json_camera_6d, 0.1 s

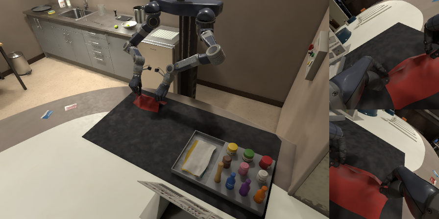R -185 -116 1505, 20 79 58, -50 59 -63, 0, tips 15 38 125, 16 52 126, 7 45 63, -10 43 56, -22 42 51. L -46 -65 1438, -13 67 73, 52 -58 63, 0, tips 18 -40 123, 20 -53 125, 7 -45 63, -10 -43 56, -22 -42 51. Base. Camera 989, -4 -74 -67
{"right": {"position": [-0.185, -0.116, 1.505], "rotation": [0.841, 0.164, -0.515, -0.503, 0.587, -0.634], "gripper": 0.000, "thumb": [0.015, 0.038, 0.125], "index": [0.016, 0.052, 0.126], "middle": [0.007, 0.045, 0.063], "ring": [-0.010, 0.043, 0.056], "little": [-0.022, 0.042, 0.051]}, "left": {"position": [-0.046, -0.065, 1.438], "rotation": [-0.844, -0.458, 0.278, 0.521, -0.581, 0.625], "gripper": 0.000, "thumb": [0.018, -0.040, 0.123], "index": [0.020, -0.053, 0.125], "middle": [0.007, -0.045, 0.063], "ring": [-0.010, -0.043, 0.056], "little": [-0.022, -0.042, 0.051]}, "base": [0.000, 0.000, 0.000]}

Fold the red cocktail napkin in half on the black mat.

{"right": {"position": [-0.187, -0.130, 1.490], "rotation": [0.841, 0.164, -0.515, -0.503, 0.587, -0.634], "gripper": 0.000, "thumb": [0.017, 0.060, 0.116], "index": [0.020, 0.032, 0.117], "middle": [0.007, 0.045, 0.063], "ring": [-0.011, 0.042, 0.056], "little": [-0.022, 0.042, 0.051]}, "left": {"position": [-0.048, -0.079, 1.424], "rotation": [-0.844, -0.458, 0.278, 0.521, -0.582, 0.624], "gripper": 0.000, "thumb": [0.017, -0.055, 0.117], "index": [0.020, -0.038, 0.118], "middle": [0.007, -0.044, 0.063], "ring": [-0.010, -0.043, 0.055], "little": [-0.021, -0.041, 0.051]}, "base": [0.000, 0.000, 0.000]}
